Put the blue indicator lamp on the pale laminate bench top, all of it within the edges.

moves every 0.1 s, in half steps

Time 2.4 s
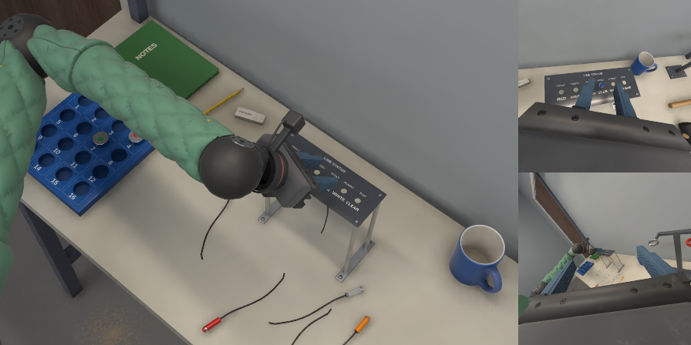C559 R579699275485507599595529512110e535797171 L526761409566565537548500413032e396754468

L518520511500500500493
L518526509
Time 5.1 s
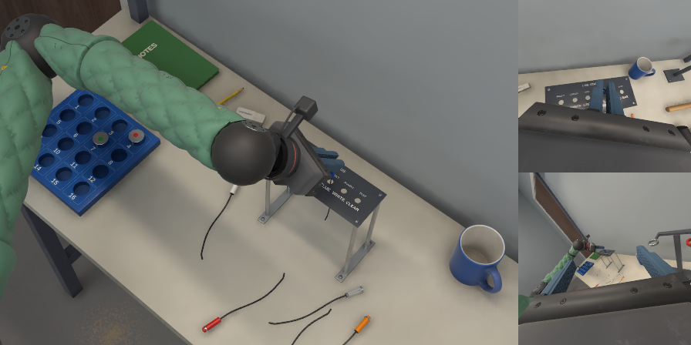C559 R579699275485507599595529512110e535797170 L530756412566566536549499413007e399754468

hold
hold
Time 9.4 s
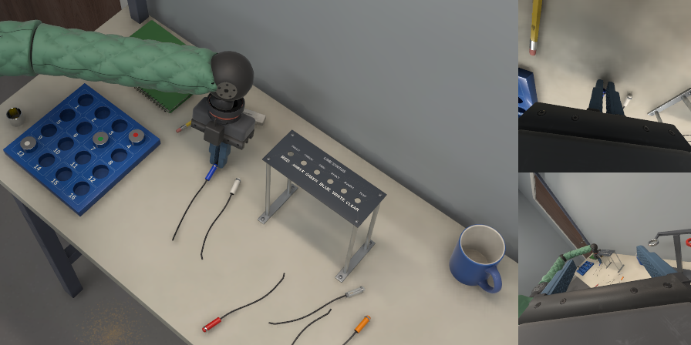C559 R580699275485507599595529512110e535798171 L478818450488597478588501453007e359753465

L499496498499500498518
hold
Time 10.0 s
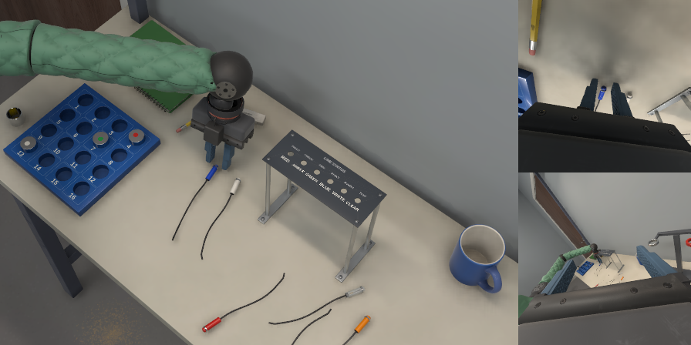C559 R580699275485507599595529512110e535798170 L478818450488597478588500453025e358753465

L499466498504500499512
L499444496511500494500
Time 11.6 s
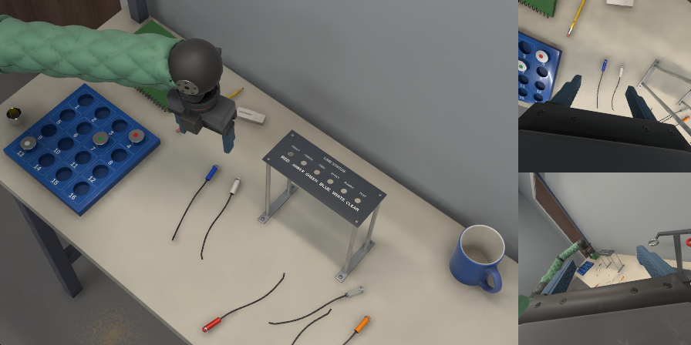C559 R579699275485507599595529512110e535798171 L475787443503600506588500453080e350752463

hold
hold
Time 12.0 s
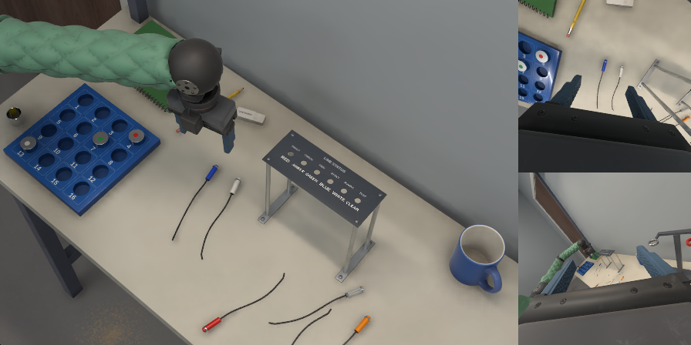C559 R579699275485507599595529512110e535798171 L475787443503600506588500453080e350752463

done
